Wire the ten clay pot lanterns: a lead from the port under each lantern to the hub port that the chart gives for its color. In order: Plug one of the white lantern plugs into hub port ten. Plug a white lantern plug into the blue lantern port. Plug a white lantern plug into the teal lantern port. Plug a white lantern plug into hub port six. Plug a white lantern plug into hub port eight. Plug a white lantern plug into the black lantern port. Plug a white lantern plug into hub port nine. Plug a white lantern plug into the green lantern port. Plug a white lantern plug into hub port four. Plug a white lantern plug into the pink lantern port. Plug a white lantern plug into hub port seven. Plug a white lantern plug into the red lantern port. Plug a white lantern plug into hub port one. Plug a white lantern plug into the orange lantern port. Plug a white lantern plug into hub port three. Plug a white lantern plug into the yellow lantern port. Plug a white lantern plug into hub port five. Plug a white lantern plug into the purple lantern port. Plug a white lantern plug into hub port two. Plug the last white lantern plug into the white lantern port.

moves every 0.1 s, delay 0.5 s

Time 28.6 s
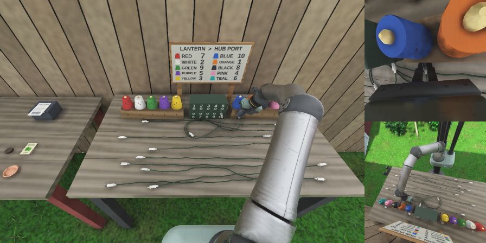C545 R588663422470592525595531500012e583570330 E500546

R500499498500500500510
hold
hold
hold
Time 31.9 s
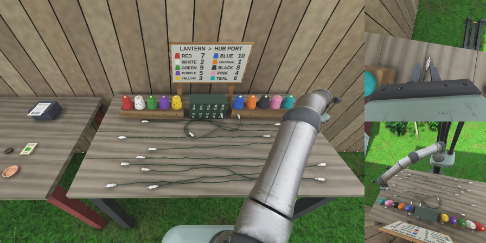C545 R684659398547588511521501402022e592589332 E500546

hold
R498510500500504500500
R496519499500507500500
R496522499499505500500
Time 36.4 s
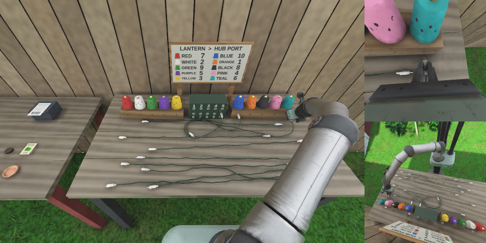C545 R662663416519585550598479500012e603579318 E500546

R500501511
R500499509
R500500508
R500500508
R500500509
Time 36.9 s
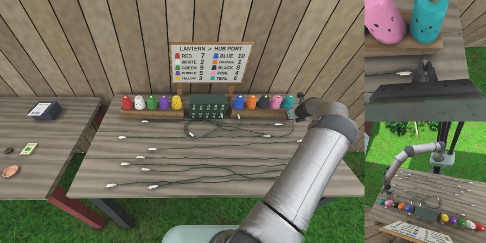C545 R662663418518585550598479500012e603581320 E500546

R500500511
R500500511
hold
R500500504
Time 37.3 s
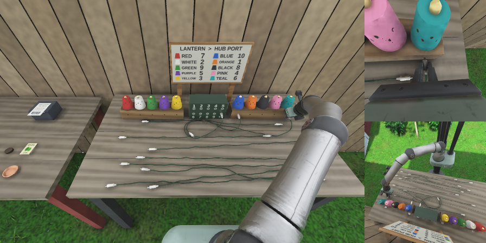C545 R662663421518585549598479501012e602585322 E500546

R500500501
R500500499
R500500498
hold
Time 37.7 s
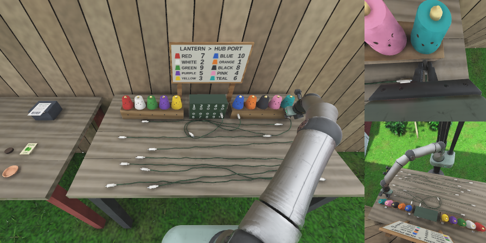C545 R662663422518586548598479501012e602587324 E500546

hold
R500500498500500501510
hold
hold
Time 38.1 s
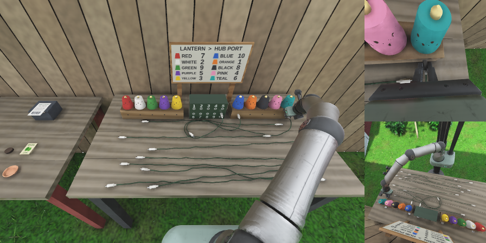C545 R662663422518585550598479500012e602585322 E500546

hold
R499498498
R497490492
R493482486500502500500
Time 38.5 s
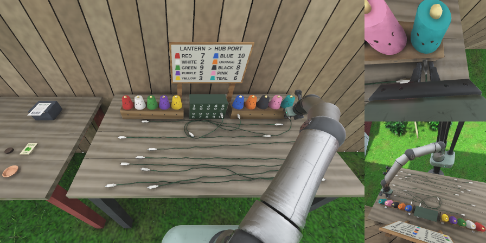C545 R662663422518585550598479500022e602585322 E500546

R481478485499508500500
R468479488498514501500
R461482491498517502500
R461486492498519502500
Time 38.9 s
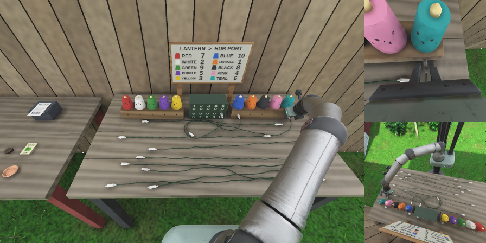C545 R662662420518585550598480500022e602582321 E500546

R460491493498519502500
R459493493498519502500
R460495493498519502500
R461496494499519502500
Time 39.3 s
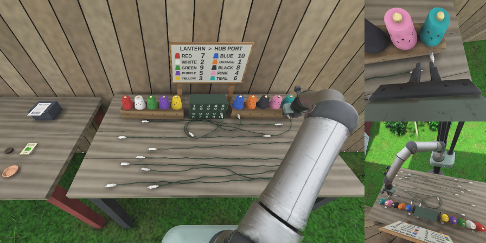C545 R650653415525586545597481483022e590563320 E500546

R460497494499519502500
R460498493499519502500
R460499493499519503500
R460499493499519503500
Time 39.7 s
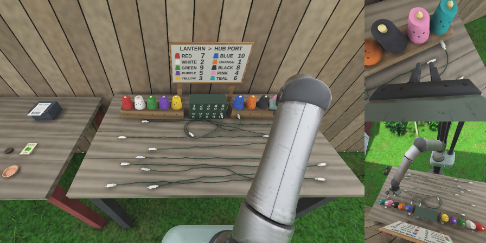C545 R632649411534588535588483456022e569554325 E500546

R460500493499519502500
R460501494499518502500
R460500494500518502500
R460500493500519502500
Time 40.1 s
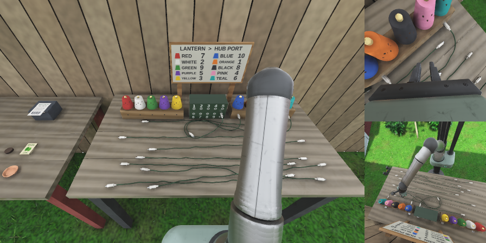C545 R615648408539589523573486433022e550551328 E500546

R460501493500519503500
R461501493500519503500
R461500493501519502500
R460500493501518502500
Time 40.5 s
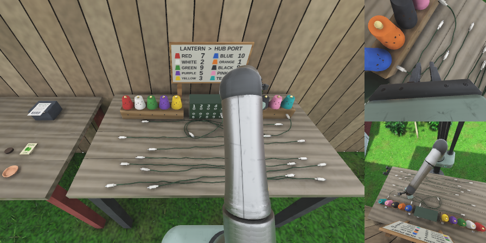C545 R595648405541591511548488413022e534552329 E500546

R460500493501518502500
R460500493501519502500
R460501494501519502500
R461502493501518502500
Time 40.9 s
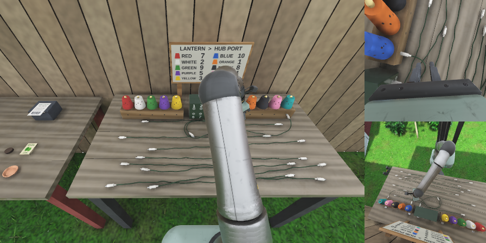C545 R577648402539592500522491403022e522554329 E500546

R462502493501518502500
R461502493502519502500
R461504494502519502500
R462505494502518502500
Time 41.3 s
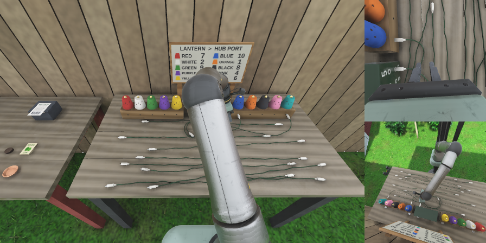C545 R560649399535593491494493400022e512555327 E500546

R463506494502518501500
R464507493502519501500
R465510494502519501500
R467513494502518501500
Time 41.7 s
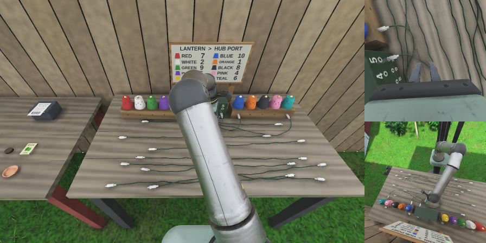C545 R544650397529594486469495405022e505557326 E500546

R468515495502518501500
R473516495502518501500
R482518497503517500500
R492518498502516500500
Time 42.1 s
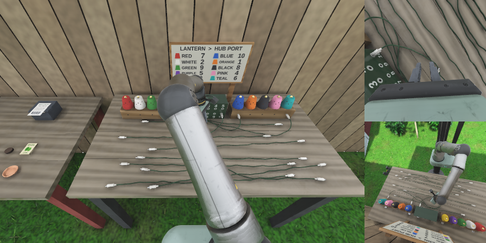C545 R529653394523595481443497418022e498560324 E500546

R497512499501510501500
hold
R500500500
hold
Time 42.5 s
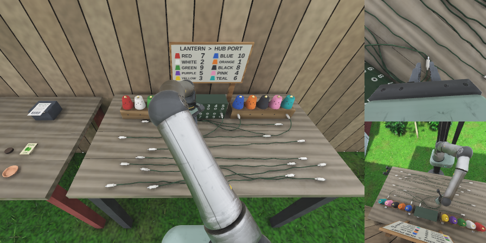C545 R517661392517596479421500438022e493565324 E500546

hold
hold
R500508500498500498496
R500515499496501497500
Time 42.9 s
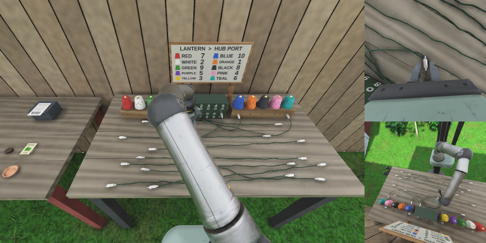C545 R516663392515597479418500443022e493566325 E500546

R499517499497501497500
R500514500499500499500
R500508500
hold
hold
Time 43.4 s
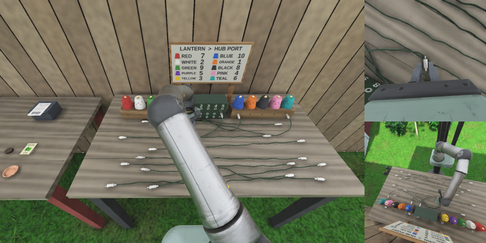C545 R516667392517595475417500444018e492570327 E500546

R500500500500500500482
hold
hold
hold
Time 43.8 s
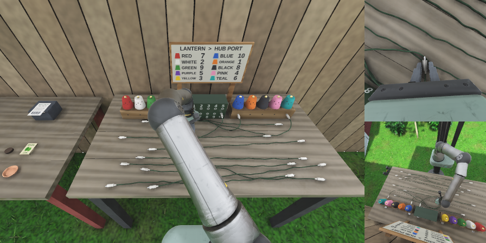C545 R516670392518595475417500444018e492572328 E500546

R500494500
R500483501500499500500
R501477502500495500500
R501478504500488500500
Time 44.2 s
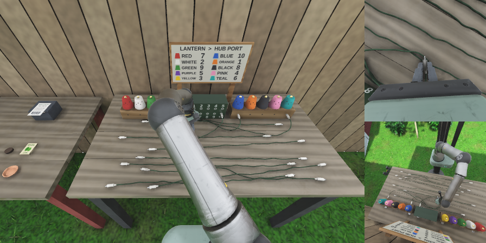C545 R516670392518595475417500444012e492572328 E500546

R501483506500483500500
R501488506500481500500
R501491506501481500500
R501493506501482500500
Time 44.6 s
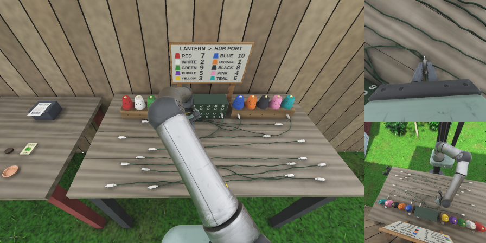C545 R516664392518595475419500441012e492569326 E500546

R501493506500482501500
R501494507500481501500
R501495506500481500500
R501495506500481500500
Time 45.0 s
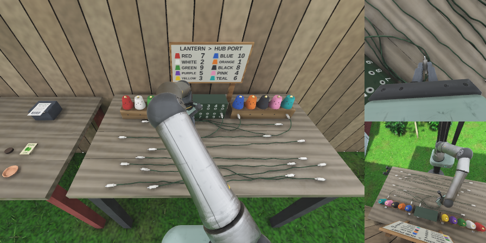C545 R517658395525595483441501419012e493565324 E500546

R501496506500482501500
R501496506500482501500
R502496507501481501500
R501497507501481501500
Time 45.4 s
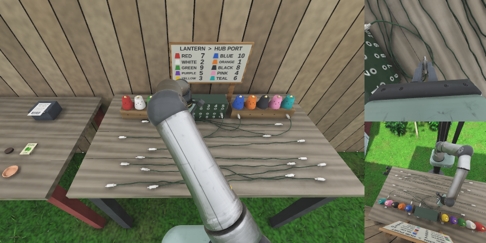C545 R517656398528595489463500407012e494561322 E500546

R501498506500482500500
R501498506500482500500
R501498506500481501500
R502497506500481501500
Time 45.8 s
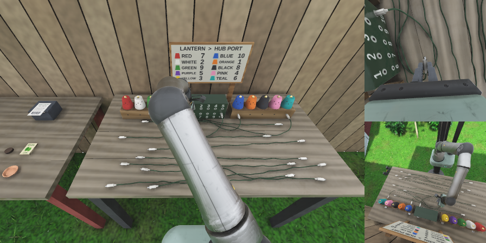C545 R518654400528596498491500400012e496558321 E500546

R501499506500482500500
R501499506500482500500
R501499506500481501500
R501500506500481501500
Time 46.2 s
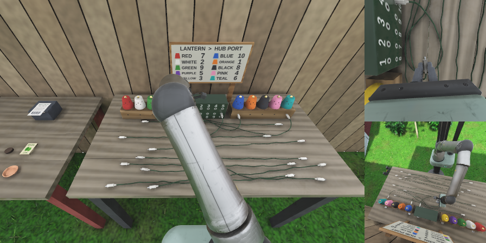C545 R518653404527596507524500403012e499554320 E500546

R502500506499482501500
R501500506499482501500
R501501506500482500500
R501501506500481500500
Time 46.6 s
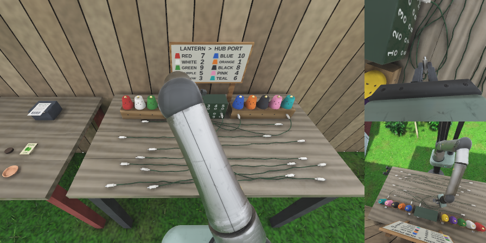C545 R519652406524596513547501412012e503551319 E500546

R501501506500481501500
R501502506500482501500
R501503505499482500500
R501504505499481500500
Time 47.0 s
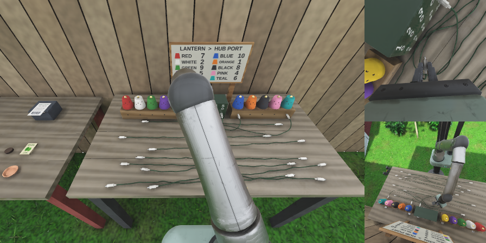C545 R519653408519596518570500428012e508549320 E500546

R501504506500481501500
R501504506500482501500
R501506507499482500500
R501509508499481500500
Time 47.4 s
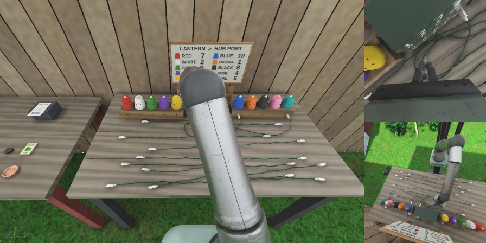C545 R520653411512597522587500451012e515548322 E500546

R501512509500483500500
R500514510500486501500
R500513508500491500500
R501507504500496500500
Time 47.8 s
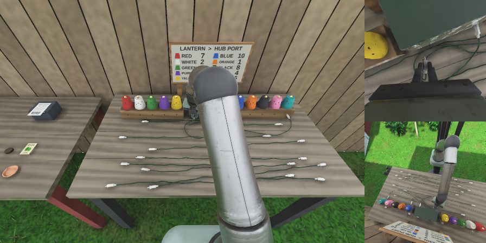C545 R520656414504597524598500482012e522549324 E500546

hold
R500500500
hold
R500500501499500500500
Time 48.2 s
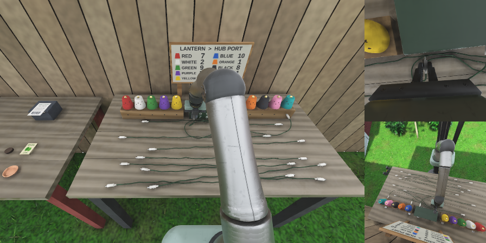C545 R521662418500597524600500500012e527553329 E500546

R499500504497500499500
R499501506497501499500
R499500507
R500500507499500500500
R500500508
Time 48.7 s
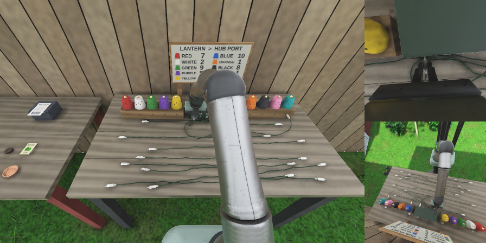C545 R521661418499597524600501500012e527554330 E500546

R500500509
R500500511
R500500512
R500500509
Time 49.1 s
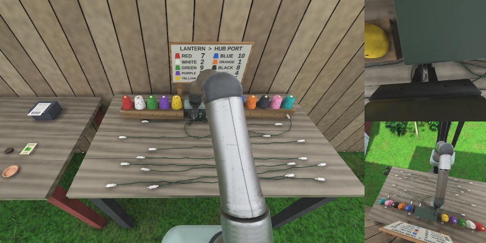C545 R520662420501598520600500499012e527557332 E500546

R500500507
R500500504
R500500501
R500500500
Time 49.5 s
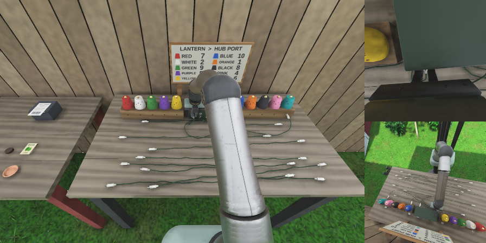C545 R520662423501598518600499499012e527559334 E500546

R500500499
hold
hold
R500500499500500500510
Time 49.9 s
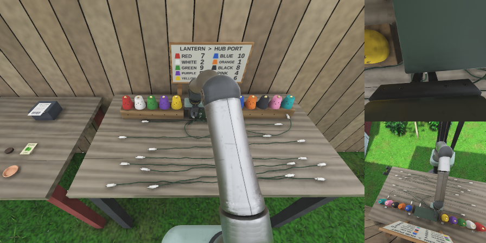C545 R520662422501598519600500500012e527558333 E500546

hold
hold
hold
R499494498
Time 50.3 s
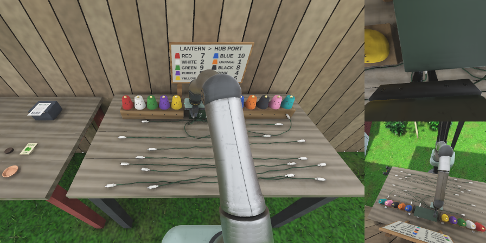C545 R520662422500598520600500500012e527558333 E500546

R499484494500499500500
R491478492501495499500
R479480494501489498500
R469485497500485498500
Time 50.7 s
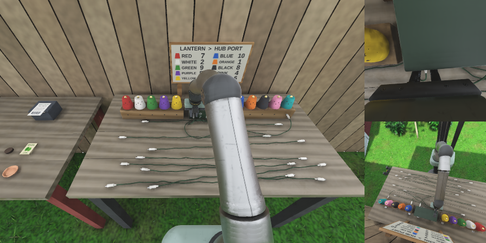C545 R520662422500598520600500500022e527558333 E500546

R466488499501483497500
R465491500501482497500
R465493500501482497500
R466496500502482498500
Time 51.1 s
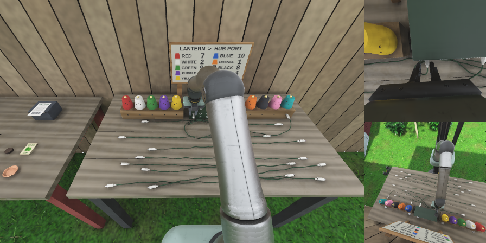C545 R514653419500598521599498511022e526552329 E500546

R465497500502482498500
R465498500502482498500
R465499500502482498500
R466499500503483498500
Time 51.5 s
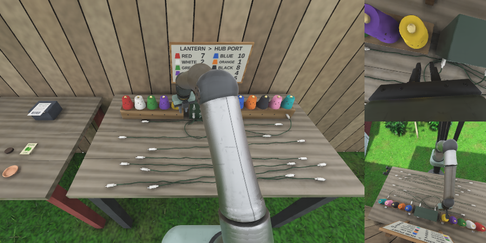C545 R501650419499597522594494534022e521552327 E500546

R467501500503483498500
R465502500503482499500
R467504500502482499500
R467505500502483499497
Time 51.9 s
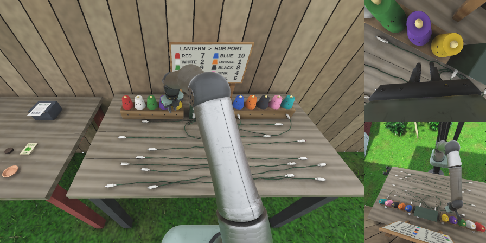C545 R483648419495597525579489561022e517554328 E500546

R467507500503482499497
R468509500504482499500
R469510500503483500500
R470512500503483500500
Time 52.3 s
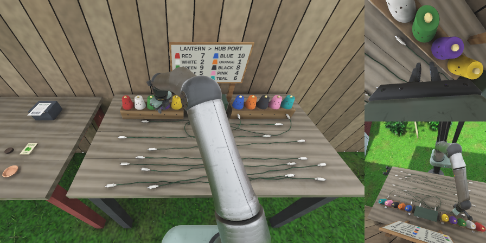C545 R470649419491596526562485577022e513558329 E500546

R471514500503482500500
R476516500503483500500
R486519500503486500500
R494516500502491501500
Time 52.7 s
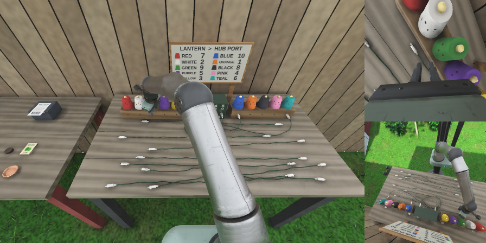C545 R456653419485595527539480590019e509564332 E500546

hold
R500501500500499500500
hold
hold
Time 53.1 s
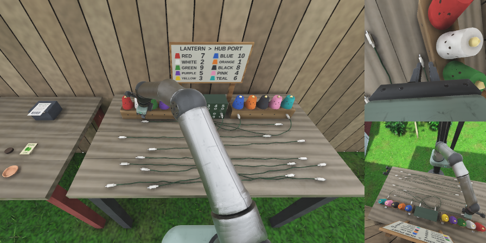C545 R446661419478594527513476596019e507571335 E500546

hold
hold
hold
R501500500
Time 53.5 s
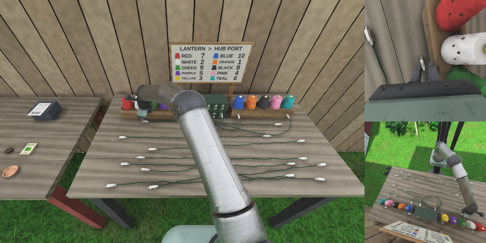C545 R445662419477594526512476596019e507572336 E500546

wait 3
R500510500500501500500
R500519500
R500522500500501500500
R500517500
R500509500
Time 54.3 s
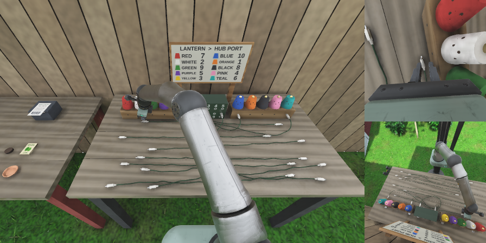C545 R446662419477594526512476596019e508572336 E500546

hold
hold
R500500500500500500481
hold
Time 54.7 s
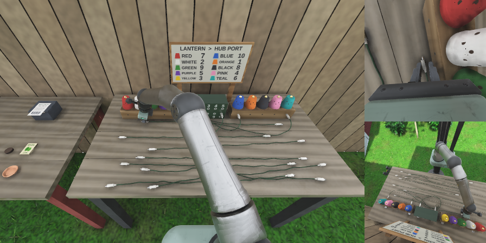C545 R446670419478594527513476596019e506576338 E500546

hold
hold
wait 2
R500498499
R500488496
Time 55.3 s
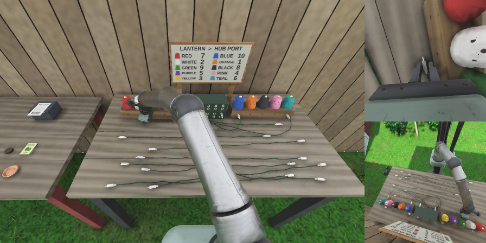C545 R446671420478594527513476596017e506576338 E500546

R503477494500501500500
R517469494499507500500
R531467495497513500500
R541469497497516500500
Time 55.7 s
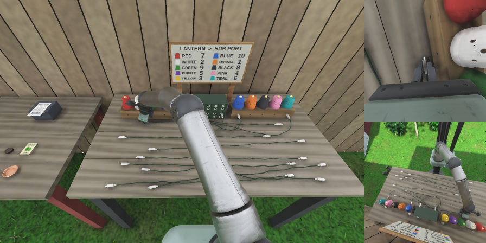C545 R446671419478594527513476596012e506576338 E500546

R545476498497517500500
R546483499496518501500
R546488500496519501500
R547492499497519501500
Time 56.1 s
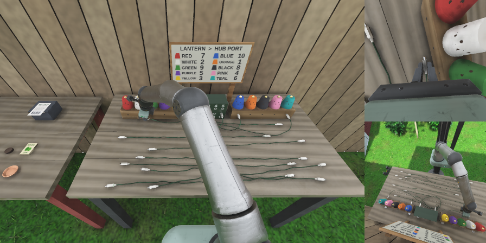C545 R455657417481594528526478594012e510564333 E500546

R546494499497518501500
R547497499497518501500
R546499499497518501500
R547500499497519502500
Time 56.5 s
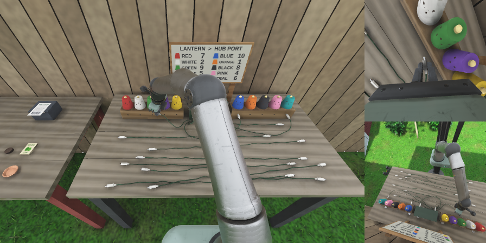C545 R475650416487595528552483584012e518554328 E500546

R546501499497519502500
R546502499498518502500
R545502499498518502500
R545504499498518502500
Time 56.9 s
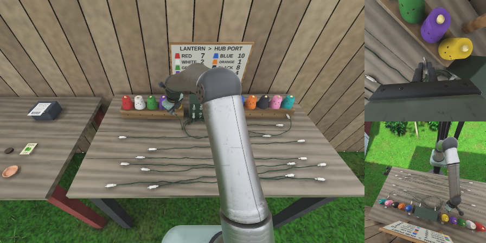C545 R494648416492596527571487569012e525549325 E500546

R544506499498518502500
R542508499499519502500
R541511500499519503500
R537515502499518503500
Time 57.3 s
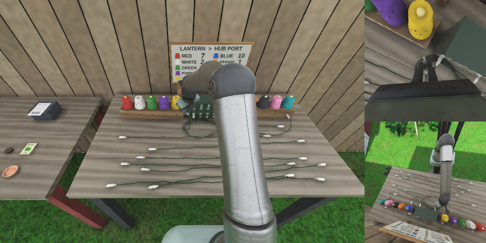C545 R514649415496597525588492547012e531546324 E500546

R531518504499516503500
R518518507500512502500
R507517509500508501500
R501511507500504500500
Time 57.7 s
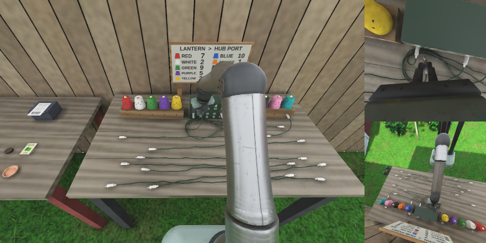C545 R533653414499597524598496520012e536547325 E500546

hold
R499499500
hold
hold
